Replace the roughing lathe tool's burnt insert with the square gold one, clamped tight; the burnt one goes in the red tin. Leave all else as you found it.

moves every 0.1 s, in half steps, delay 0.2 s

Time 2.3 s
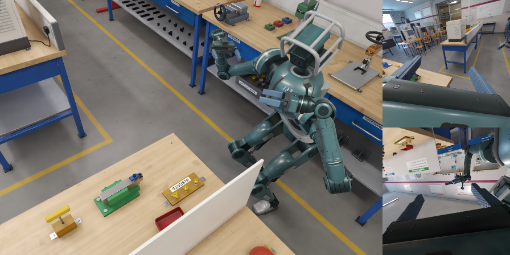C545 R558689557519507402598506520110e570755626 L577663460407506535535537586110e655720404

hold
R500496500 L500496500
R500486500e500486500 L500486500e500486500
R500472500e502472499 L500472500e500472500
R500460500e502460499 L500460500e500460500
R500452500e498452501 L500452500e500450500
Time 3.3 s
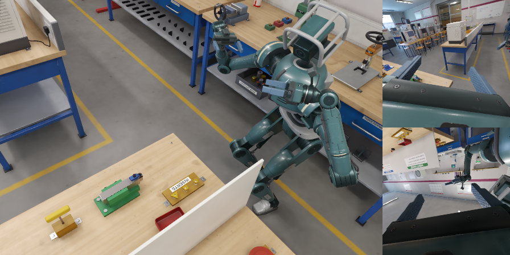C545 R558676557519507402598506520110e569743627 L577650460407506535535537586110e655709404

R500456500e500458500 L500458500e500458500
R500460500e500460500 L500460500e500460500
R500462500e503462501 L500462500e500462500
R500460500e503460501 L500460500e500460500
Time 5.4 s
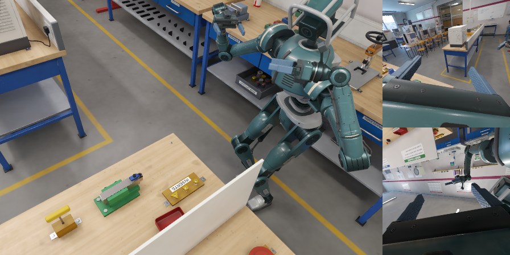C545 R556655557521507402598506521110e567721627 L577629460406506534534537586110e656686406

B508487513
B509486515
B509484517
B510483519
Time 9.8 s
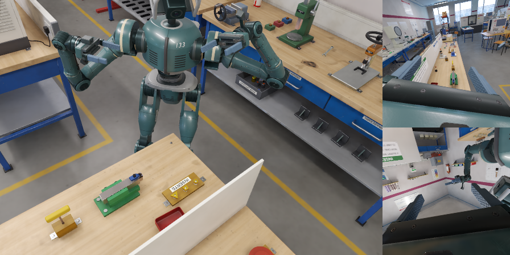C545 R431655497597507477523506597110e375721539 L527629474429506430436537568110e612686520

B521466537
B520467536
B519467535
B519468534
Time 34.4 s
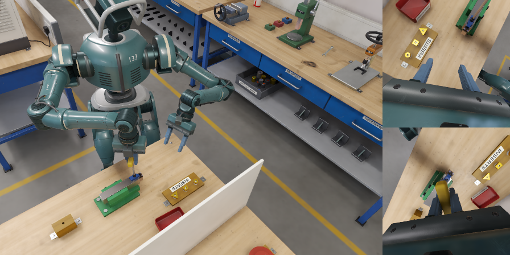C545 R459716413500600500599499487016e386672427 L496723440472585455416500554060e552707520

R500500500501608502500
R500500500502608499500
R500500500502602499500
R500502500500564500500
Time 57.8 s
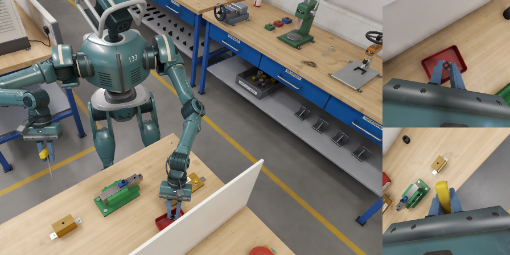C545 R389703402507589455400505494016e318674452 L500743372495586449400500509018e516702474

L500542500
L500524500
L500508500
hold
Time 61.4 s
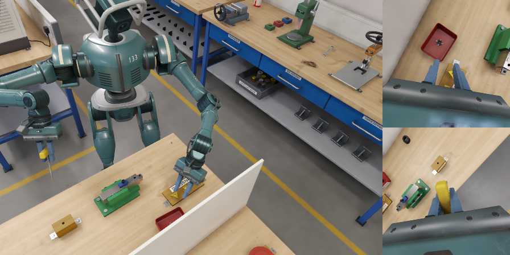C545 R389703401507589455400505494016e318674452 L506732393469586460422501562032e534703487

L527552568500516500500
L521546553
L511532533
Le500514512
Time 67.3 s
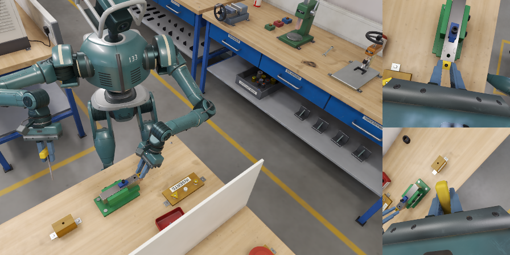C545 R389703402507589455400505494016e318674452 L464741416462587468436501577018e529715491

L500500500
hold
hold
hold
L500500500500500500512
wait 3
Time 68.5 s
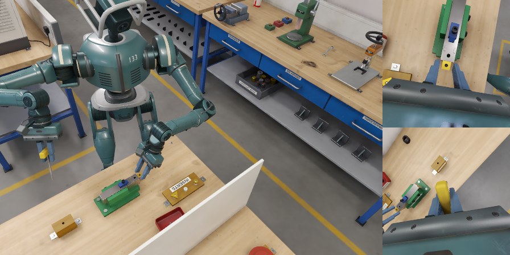C545 R389703402507589455400505494016e318674452 L464740416462587468436501577030e529715490

L439492450
L444498454501502497500
L463500471
L486500488
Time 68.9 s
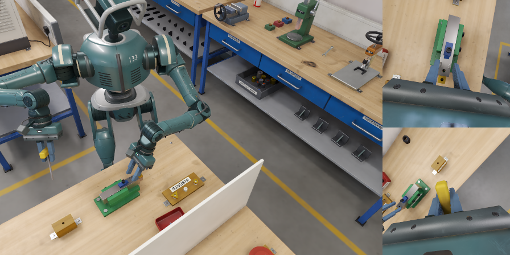C545 R389703402507589455400505494016e318674452 L457736410462587468436501577030e521712482

L498500497
hold
hold
L495504496499496503500
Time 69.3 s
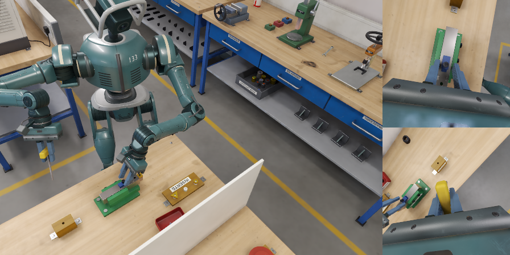C545 R389703402507589455400505494016e318674452 L450736405463587469437501578030e516710478

L492510491498494504500
L492514491
L497514495
L499510498498500501500
hold
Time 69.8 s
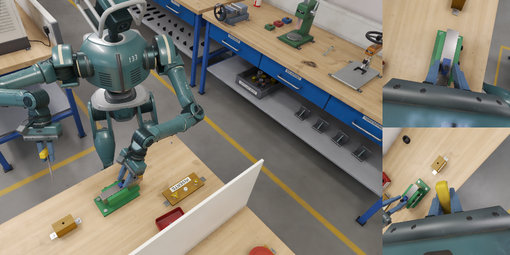C545 R389703402507589455400505494016e318674452 L449737404462586466435501576030e515711478

hold
L500498500500500500494
hold
L500500500500500500494
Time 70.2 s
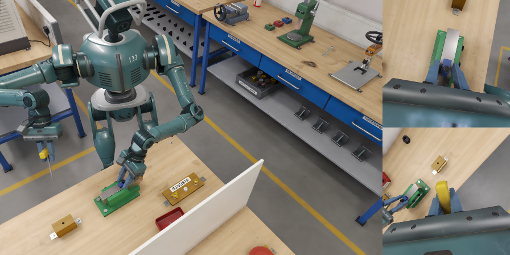C545 R389703402507589455400505494016e318674452 L449739403462586466435501576030e515712479

hold
L500500500500500500494
hold
hold
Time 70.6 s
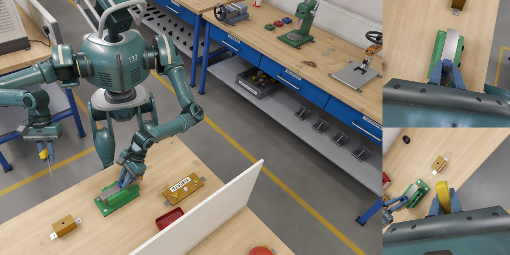C545 R389703402507589455400505494016e318674452 L449739403462586466435501576020e515712479

hold
L500490500500500500494
L504482502
L513482511499500498500
L527490521498502497500
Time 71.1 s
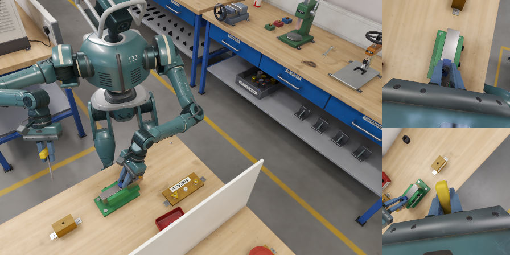C545 R389703402507589455400505494016e318674452 L449738403462586466435501576017e515712479

L537496529495502496500
L540502534495502496500
L530508526496502498500
L518512515
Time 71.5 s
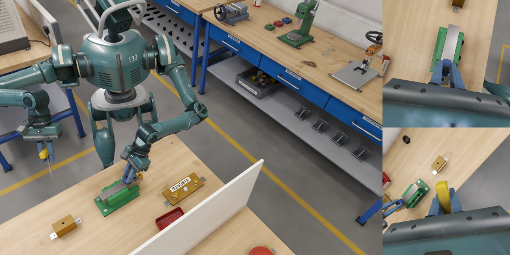C545 R389703401507589455400505494016e318674452 L454735407463586464435504576017e521711481

L509512506
L503508501
L500504500
L500502500499500498500
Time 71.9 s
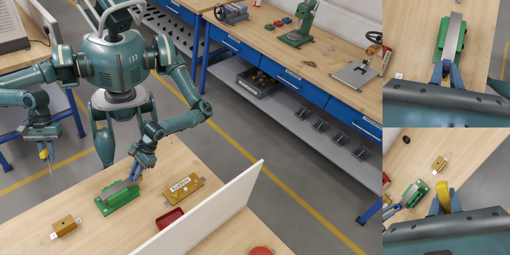C545 R389703402507589455400505494016e318674452 L459738411464586463436506577017e526713486

L498504501
hold
L497504502503500501500
L497504502505500504500
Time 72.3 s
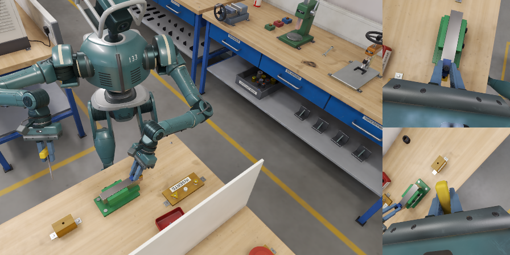C545 R389703402507589455400505494016e318674452 L459738412465586463436507577017e526713486

L498506501508500505500
L500506500508502505513
hold
hold
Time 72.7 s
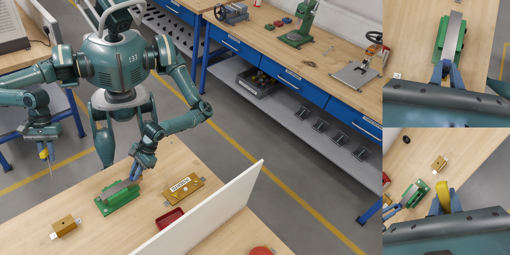C545 R389703402507589455400505494016e318674452 L459738412463586464436504577017e525713486

hold
L500500500
hold
hold
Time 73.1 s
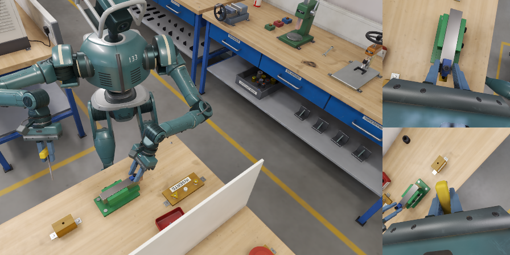C545 R389703402507589455400505494016e318674452 L459739412462586467437502577030e525714486

L500498500498498497494
L498496501496498493500
L498498501496500493494
hold
L502500499500500500494
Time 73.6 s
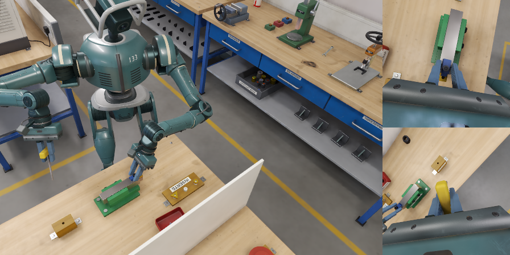C545 R389703402507589455400505494016e318674452 L458739412464586465436504577024e525713485

hold
hold
hold
L500500500500500500494
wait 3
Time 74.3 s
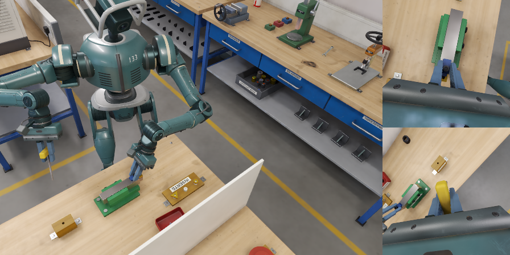C545 R389703402507589455400505494016e318674452 L458739412465587464436506577017e525713485

L499498503
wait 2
L500502500501500502500
L500502500505500504500
L500504500506500506500
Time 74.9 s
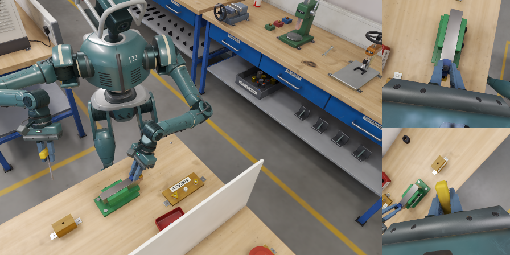C545 R389703401507589455400505494016e318674452 L458738412465587464436506577017e525713485

L500504500505500504513
hold
hold
L501500497500500500500
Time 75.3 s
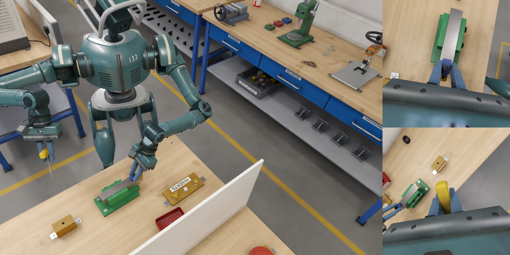C545 R389703402507589455400505494016e318674452 L458739412462587468436501577025e525713485

hold
L500500500
hold
hold
hold
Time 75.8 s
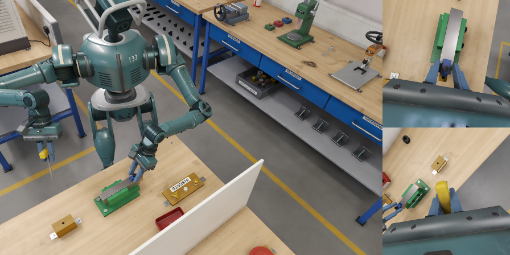C545 R389703402507589455400505494016e318674452 L458739412462587468436501577030e525713485

L504478502
R503500501 L511456507500498500500
R524500504504494502500 L533454524498492501500e527492517
R547502509510486505500 L558466542498486501500
R572502510514478508500 L574474553498482501500
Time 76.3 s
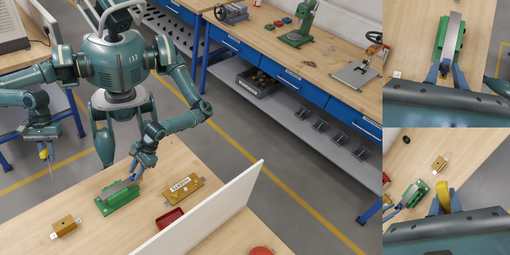C545 R389703402507589455400505494016e318674452 L460734412462587467436501576030e526711485

R586504511517474508500 L579478557501482502500
R593504514518472510500 L580478559501482502500
R594504516518470510500 L582480558499480503500
R592502517518472510500 L579480557498480501500
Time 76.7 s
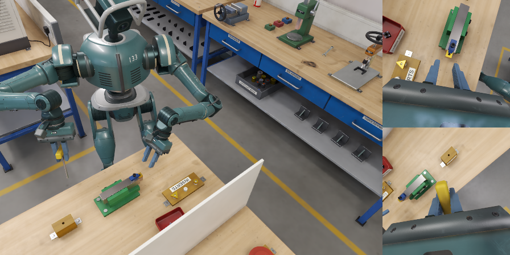C545 R401703403508593464402502483016e329673442 L472728421465586462428501569030e538711496

R591502515518472510500 L573480554500482500500
R593502514518472510500 L558484542500486500500
R593504514520472509500 L541490529501492502500
R593506514517472508500 L521496515501496502500
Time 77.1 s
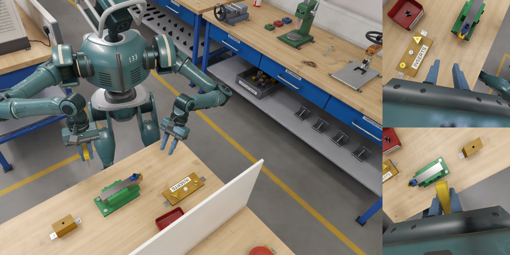C545 R424704407507598481409498459016e349671431 L491723436471585456417501556030e550708513

R593508514516474507500
R592518512513480506500
R586530511508486505500
R568530508
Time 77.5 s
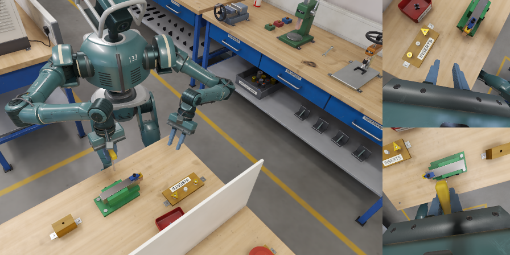C545 R444706410502600496419499441016e372670427 L497722440472585455415500553030e553706520

R545524505
R522514501
hold
R500500500502500499500
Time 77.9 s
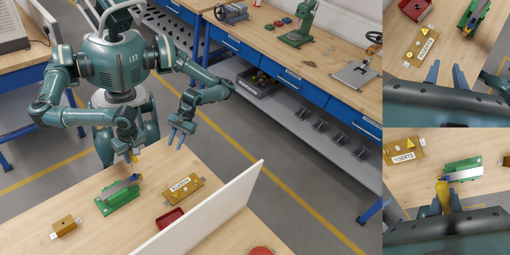C545 R459711412500600500423500436016e387671428 L497722440472585455415500553030e553706520

hold
hold
R498508504
R495514508
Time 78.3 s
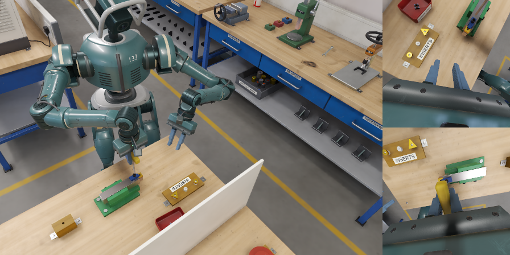C545 R460712412500600500423500436016e388672428 L497722440472585455415500553030e553706520

R495516508501500502500
R498514504
R498514501
R500512500
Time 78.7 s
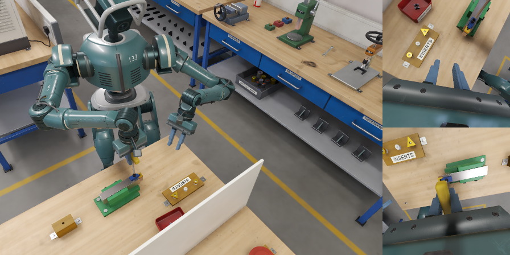C545 R459714413500600500423500436016e387673428 L497722439472585455415500553030e553706519

R500510500
R500508500
hold
hold
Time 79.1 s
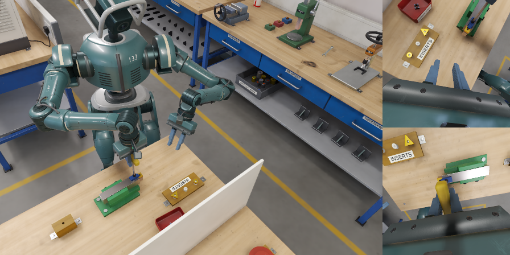C545 R459717413500600500423500436016e387674427 L497722439472585455415500553030e553706519

R500506500502514499500
R500506500502536499500
R500506500500566500500
R500506500501592502500
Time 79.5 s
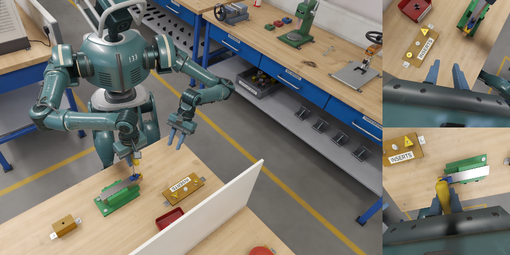C545 R459717413500600500421500439016e387674427 L497722440472585455415500553030e553706520

R500506500501604502500
R498506501500606500500
R498506501500608500500
R498506501502608499500
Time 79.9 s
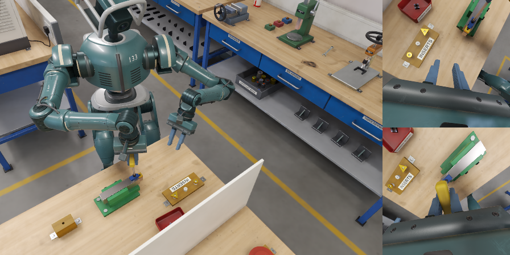C545 R459717413500600500401500486016e387674427 L497722440472585455415500553030e553706520

R498506501502606499500
R498506501501606502500e500496500
R500506500501608502500 Le499504498
R498506501501608502500
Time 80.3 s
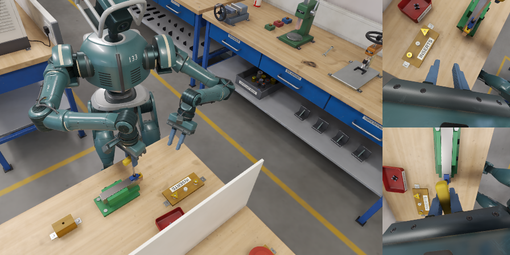C545 R459717413500600500427500568016e386674427 L497722440472585455415500553030e553706520

R498506501500608500500
R498506501502608499500
R498506501502606499500
R500506500501606502500
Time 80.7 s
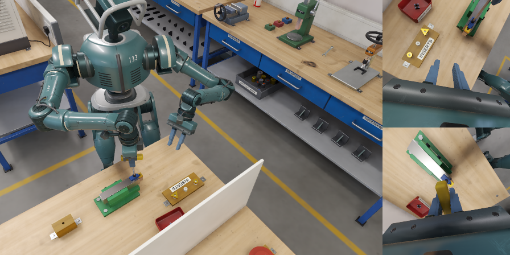C545 R459717413500600500497500600016e386674427 L497722440472585455415500553030e553707519

R501508502501608502500
R501508502501608502500
R498506501501608502500
R500506500503608501500
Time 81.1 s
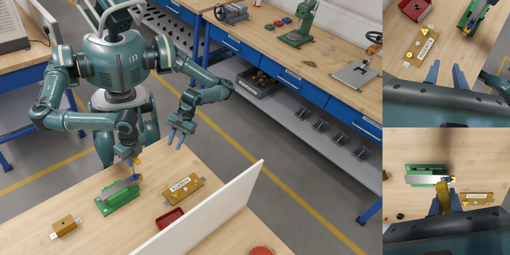C545 R459717413500600500561500579016e386674427 L497722440472585455415500553030e553707519

R500506500503608501500
R501506502501606502500
R501506502501608502500
R500506500500606500500
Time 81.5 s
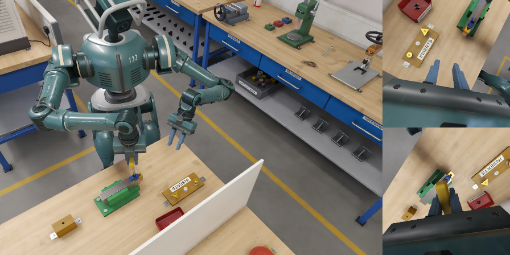C545 R459717413500600500599500511016e386675427 L497722440472585455415500553030e553707519

R500508500500606500500
R500508500503608501500
R500508500503608501500
R500506500501600502500
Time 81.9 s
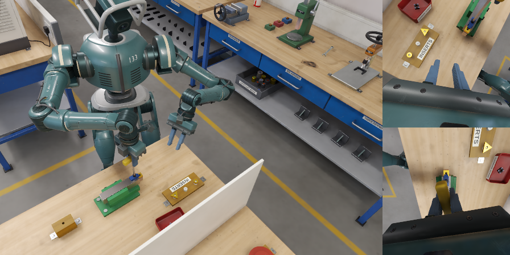C545 R459717413500600500572499430016e386674427 L497722440472585455415500553030e553707519

R500500500501564502500
R500492500500518500500
R498492501500460500500
R498494501500414500500
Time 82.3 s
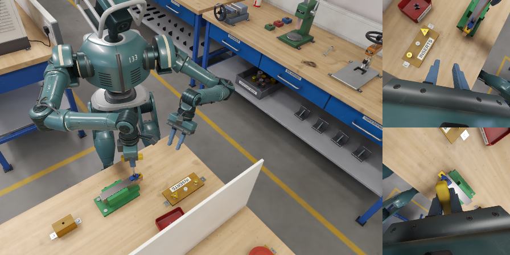C545 R459717413500600500513500401016e387674427 L497722440472585455415500553030e553707519

R500498500500394500500
R500500500500392500500
R498500501500392500500
R498500501500392500500
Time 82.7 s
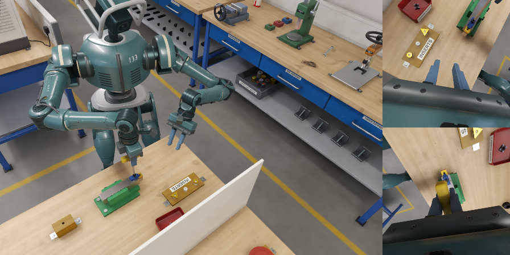C545 R459716413500600500560500420016e387674427 L497722440472585455415500553030e553707519

R500500500500392500500
R500500500500392500500
R500500500500392500500
R500500500500392500500
